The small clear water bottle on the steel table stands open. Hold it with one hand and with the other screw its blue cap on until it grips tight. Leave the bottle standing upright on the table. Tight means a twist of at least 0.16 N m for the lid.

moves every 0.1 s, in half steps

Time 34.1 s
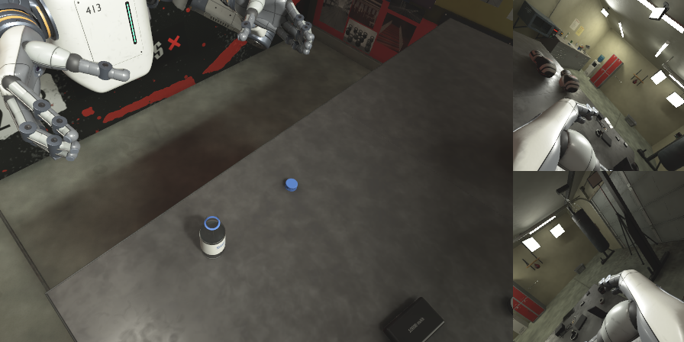C552 R459567329594524477477499403096t515488623i521606624m504606625r487607622l472604602e370599351 L516578392507515401400499493096t515512623i521394624m504394625r487393622l472396602e514622473

Rt500501500i500499500m500499500r500499500l500499500 Lt500499500i500501500m500501500r500501500l500501500
R502518499499496503500t500510501i500490501m500489500r500489500l500492504 L504516500509502500500t500489501i500512501m500512500r500512500l500509505
R505546497499488507500t500511503i500494502m500496501r500494500l500496502 L511542499520502498500i500513501l500508504
R509574495500482512500t500508501i500494501m500496500r500496500 L519568497531504499500t500485501i500513501m500512500r500512500
R510596494497476515500t500504501m500499500r500497500l500498501 L525588495543506499500t500488500i500510500m500511500r500511500l501510504
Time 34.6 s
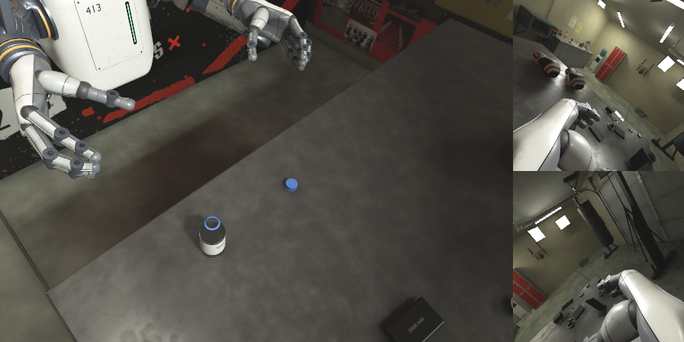C552 R460579328594530486487497401085t515499625i521597626m504600626r487600622l472599605e364602352 L519590392505533406400501495075t515498624i521409626m504407625r488407622l472406608e514623477

R510606494498472517500t501518501i500490501m500494500 L528598496547506499500t500489501i500505500m500503500r500507500l500505502e502498533
R510610494498472517500t500499499i500499499m500496500l500501500 L528600496549506498500t500496500i500503500m500504500r500504500l500504501
R512610493498472517500t500508500i500497500l500499501 L528602493549506498500t500490500i500504500m500503500r500502500l500502500
R512610493498472517500t501519498i500490500m500494499 L528602493549506498500t501479497i500510499m500507499r500502500l500501500
R513608495498472517500t500494499i500502500m500500499 L528602493549506498500t500497500i500502500m500502500
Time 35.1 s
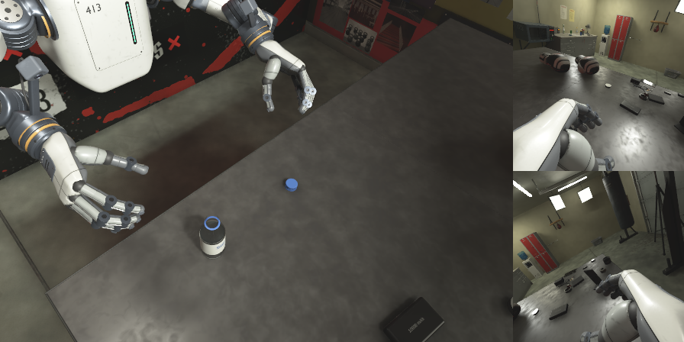C552 R464609327589545510514495401059t516516626i521587627m504593625r488596622l472597606e353605358 L527619391500572430400503503046t516479624i521420625m504416625r488414622l473412609e514623482

R514608497498472517500i500505499m500501500 L526600493548506496500t500509500i500497500
R517610497498472517500 L526602493548506496500e500500475
R517610497498472517500 L527602492547506499500e499500469
R521608500496472518500 L527604492549506498500e494504460
R525604504496472518500 L526602490548506496500e490506453
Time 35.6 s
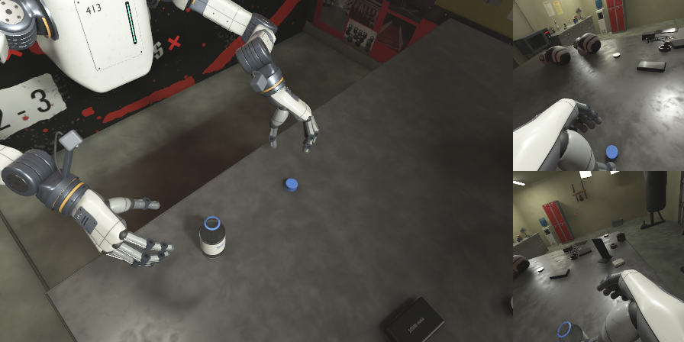C552 R468640327575559531540497409082t515499625i521595625m504595625r488596622l472597606e357611357 L534649390499595470401502510062t515492624i521415625m504414625r488414622l473412609e513624474

R528596510495474516500 L525598491544504496500e489506451
R530580513496478514500 L521582493537504497500
R528558514497482511500 L516564496529504498500
R524540514498486508500 L511546496521502497500
R517522509498492505500 L507528496513502499500
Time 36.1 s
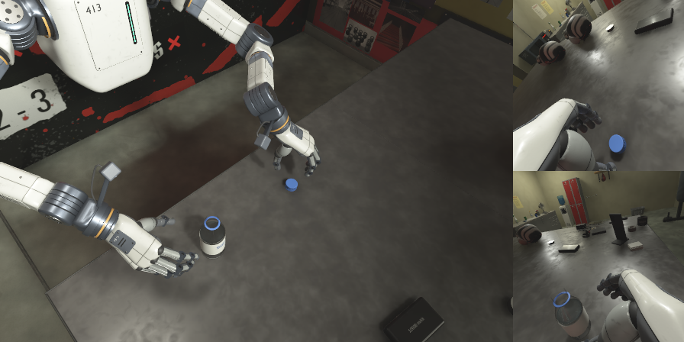C552 R475658331562566542556500417082t515498625i521595625m504595625r488596622l472597606e368618354 L539668389500600500401500514062t515492624i521415625m504414625r488414622l473412609e510626463

R506508503
hold
hold
R504500503t500501500i500499500m500499500r500499500l501499500 L500502500t500498500i500501500m500501500r500501500l500501500
R521510509t500504500i500495500m500495500r500495500l501496502 L507516496t500495500i500505500m500505500r500505500l500505500
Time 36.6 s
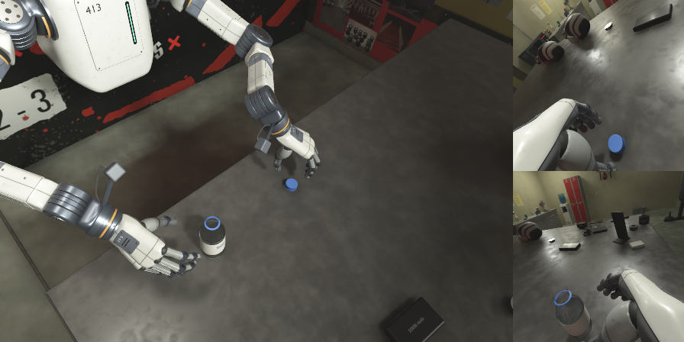C552 R477658331561567542556500417081t515499625i521595625m504595625r488596622l472596607e370619354 L539669389500600500401500514061t515491624i521415625m504415625r488414622l473413609e510626461

R539522517i500495500l500497501 L512530493
R548530521500502500500t500504500i500495500m500495500r500495500l500493502 L510538494t500495500i500505500m500505500r500505500l500504500
R545534523t500504500i500495500m500495500r500495500l500490502 L504538495499498498500t500496500i500505500m500505500r500505500l500504500
R537534521t500504500i500495500m500495500r500495500l500491501 L502534499t500496500i500505500m500505500r500505500l500504500
R529530518t500504500i500495500m500495500r500495500l500494500 L500530500t500496500i500505500m500505500r500505500l500504500
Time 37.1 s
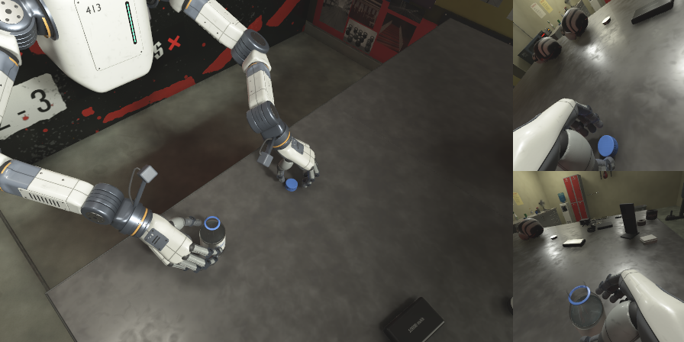C552 R488667337562567542556500417066t515505625i521586625m504587625r488587622l472583609e380625355 L541678388500600500401500513046t515484624i521424625m504423625r488423622l473421609e507629460

R519522514t500504500i500495500m500495500r500495500l500495500 L500522500t500496500i500505500m500505500r500505500l500504500
R512514509t500504500i500495500m500495500r500495500l500495500 L500516500t500496500i500505500m500505500r500505500l500504500
R506506503t500504500i500495500m500495500r500495500l500494500 Lt500496500i500505500m500505500r500505500l500504500
Rt500504500i500495500m500495500r500495500l500495500 Lt500496500i500505500m500505500r500505500l500504500
Rt500504500i500495500m500495500r500495500l500495500 Lt499496500i500505500m500505500r500505500l500504500
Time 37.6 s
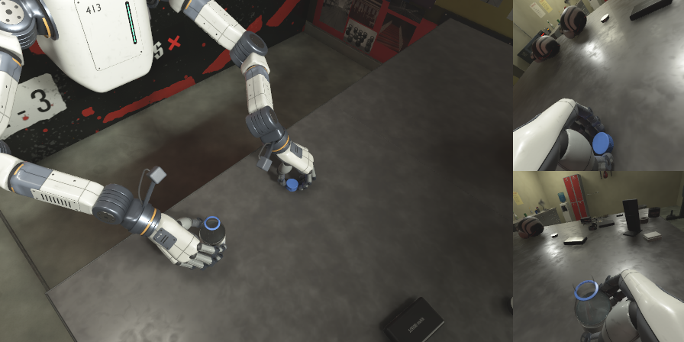C552 R490670339562567541556500417053t515511625i521579625m504579626r488580622l472576609e383627356 L541681388500600500401500513033t516478624i521431625m504431625r488430622l472427609e506630460

Rt500504500i500495500m500495500r500495500l500495500 Lt499496500i500505500m500505500r500505500l500505500
Rt499500500i500499500m500499500r500494500l500499500 Lt500495500i500505500m500505500r500505500l500505500
Rt500513499i500495499m500497499l500502500 Lt501500500i500501500m500505500r500505500l500505500
Rt502527495i500488498m500494498 Lt501492498i500504499m500502499r500505500l500507500
Rt503536491i500483496m500490497r500495499 Lt502479494i500510497m500504498r500504500
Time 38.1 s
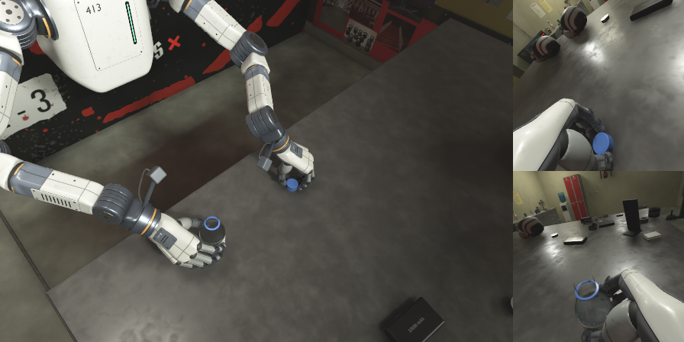C552 R490670339562567541556500417048t516514624i521577625m504578625r488574622l472575609e383627356 L541681388500600500401500513027t516477624i521434626m504435626r488438622l472435609e507630460

R500500500t502534492 L500498500498498501500t502467488i499516494m500507496
Rt502534491i499480496m500487497r500494499l500497500 L497482499498488501500t503467487i499518493m500509496
R501498502 L494462501500474500500t503468488i499520493m501511496r500501500l500502500
R504490511500496500500t502534491i499480496 L493440499500458500500t504470489
R507484526500492500500 L490424499500446500500i499521493e495466450
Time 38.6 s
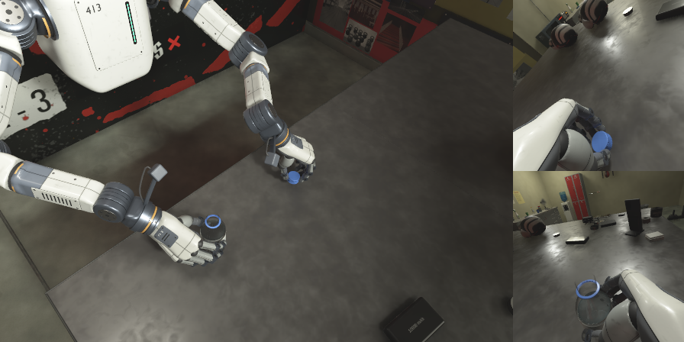C552 R491668341561567543557500418046t516515624i521576625m503577625r487573622l472572609e383627356 L540671388500600499401500489024t514473624i522434625m504434626r488440622l472439609e506628455

R514482545500490500500 L487418501500442500500m500512495
R518488561500486500500 L483418503502442499500
R521492566500484500500 L478428501501450502500e490448449
R518498561500486500500 L477444499501458502500e506418465
R517500559502486499500 L478450501502460499500e510396472
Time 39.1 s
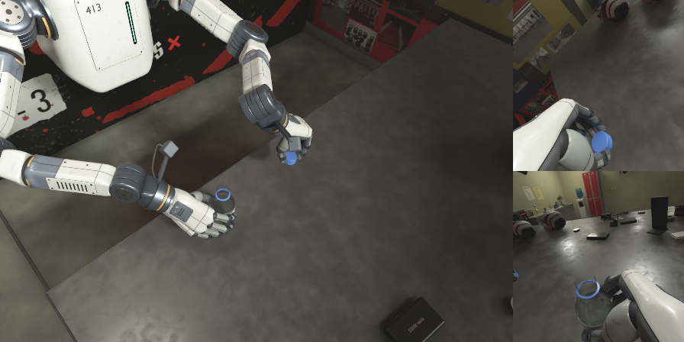C552 R496667357555567550567500426046t516515624i521576625m503577625r487572622l472572609e385628356 L534652388500600499417500444024t514473624i522435626m503434625r488440622l472439609e505613442

R519498567502484499500 L468450504500456500500e500390470
R523496574499482498500e525506504 L453448506501450502500e482396467
R524498580499482498500e529506507 L439458506501446502500e467414466
R526498584500482500500 L427472504500442500500e458428466
R523502579500482500500t501535491r501495499 L425486505500444500500e460452469
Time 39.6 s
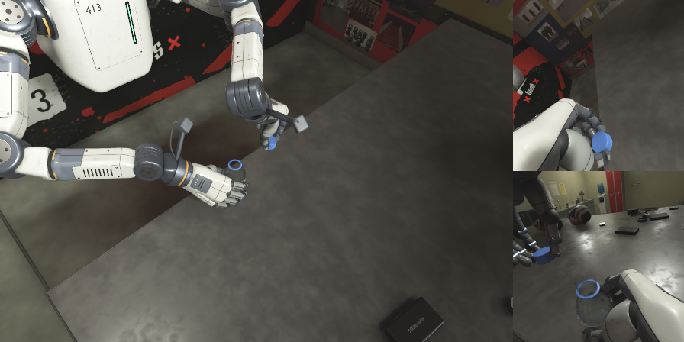C552 R502667379546567559579500439046t516515624i521576625m503577625r487572622l472572609e392631358 L519641389501600499454500411024t514473624i522435626m503434625r488440622l472439609e499588434

R520506569500484500500 L429496503499450503500e468474475
R514512550500488500500 L440506503499458503500e478486485
R508516530500492500500 L454510503501468502500e483496486
R503512514 L470512500501482502500e491502491
R501504506500498500500 L487514501
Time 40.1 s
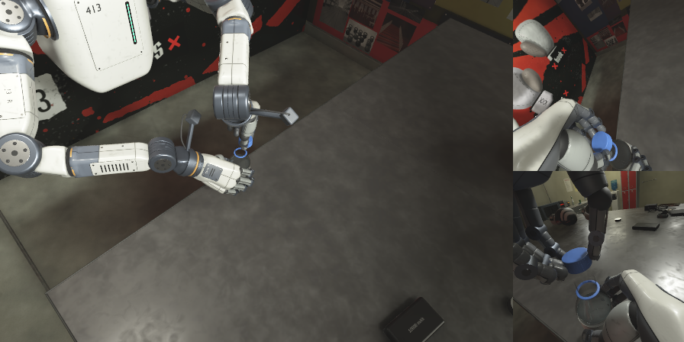C552 R505670389540567562584500445046t515515624i521575625m503577625r487572622l472572609e398633361 L506643390501600499483500402024t514473624i522435626m503434625r488440622l472439609e494584429

hold
L500504500
hold
hold
hold
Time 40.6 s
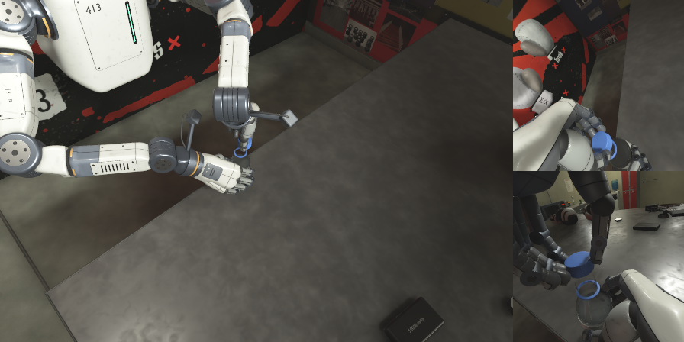C552 R505670389540567562584500446046t515515624i521575625m503577625r487572622l472572609e398633361 L506644390500600500482500402024t514473624i522435626m503434625r488440622l472439609e494585429

L497502502
L494506501
L491506500t505469489
L489506501
L494508501
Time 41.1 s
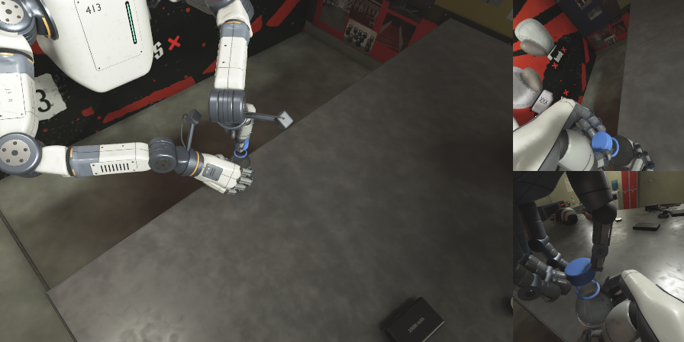C552 R505670389540567562584500446046t515515624i521575625m503577625r487572622l472572609e398633361 L504645390500600500482500402024t515473624i522434626m503434625r488440622l472439609e494585429

L498510501
L500512500
L500512500
L500512500
L500512500
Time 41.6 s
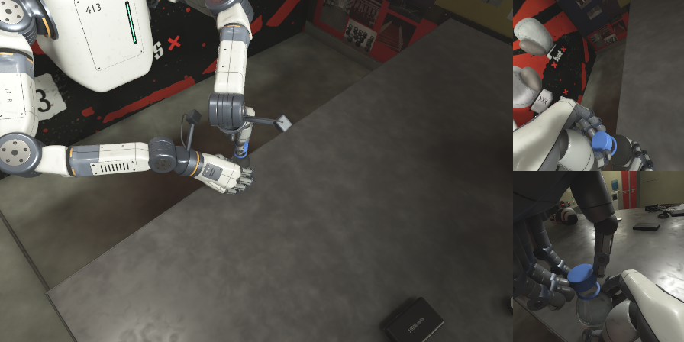C552 R504670389540567562584500446046t515515624i521575625m503577625r487572622l472572609e398633361 L504648390500600499482499402024t515473624i522434626m503434625r488440622l472439609e494586429

Rt500534490m501488497 L500498500
Li498521492
hold
hold
hold
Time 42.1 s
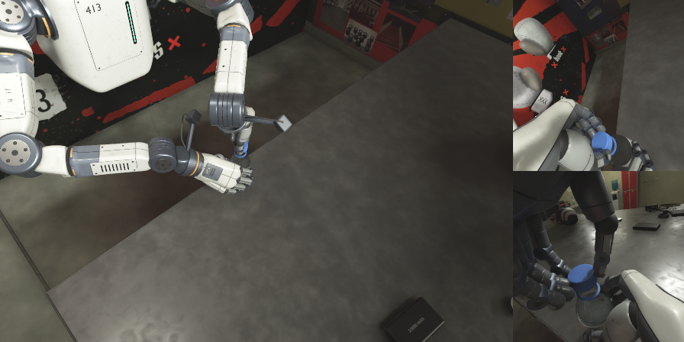C552 R505670389540567562584500446046t514515624i521575625m504577625r487573622l472572609e398633361 L504647390500600500482500402024t515473624i522434626m503434625r488440622l472439609e494586429

hold
Rt502535491m501488497 L500498500
L499494498
hold
L500502500
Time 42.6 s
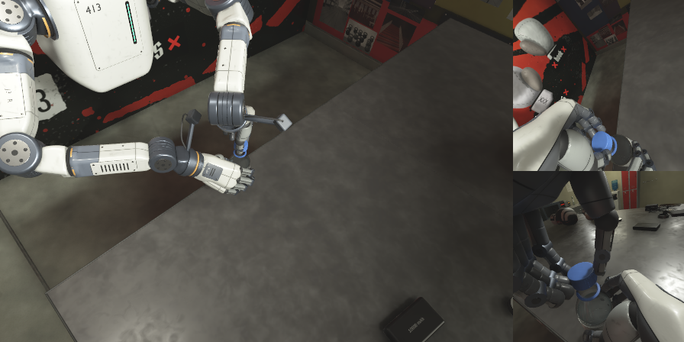C552 R505670389540567562584500446046t514515624i521575625m504577625r487573622l472572609e398633361 L504647390500600500482500402024t515473624i522434626m503434625r488440622l472439609e494586429

L498510501
L498512501
Rt503535491 L500512500
L500510500
L500510500
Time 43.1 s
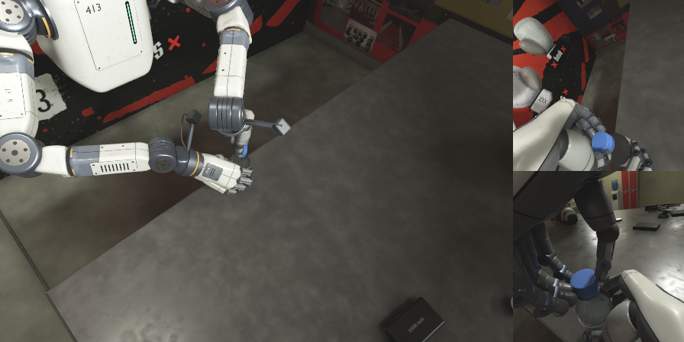C552 R505670389540567562584500446046t514515624i521575625m504577625r487573622l472572609e398633361 L504650390500600500482500402024t515473624i522435625m503435625r488440622l472439609e494587429

L500512500
L500500500
hold
hold
hold
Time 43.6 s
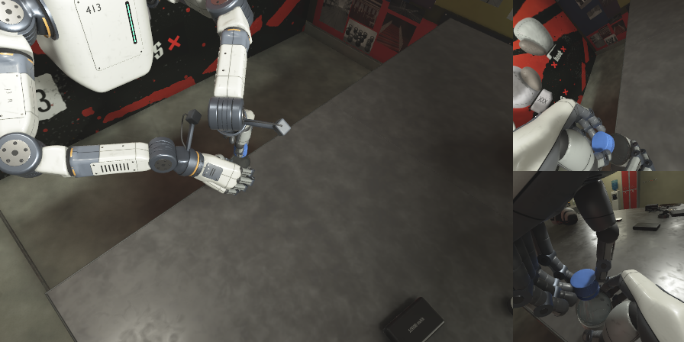C552 R505670389540567562584500446046t514515624i521575625m504577625r487573622l472572609e398633361 L504650390500600500482500402024t515474624i522435625m503435625r488440622l472439609e494588429

Rt504535491
hold
L499500498500502500500
L499500498498524501500
L499500498498552501500
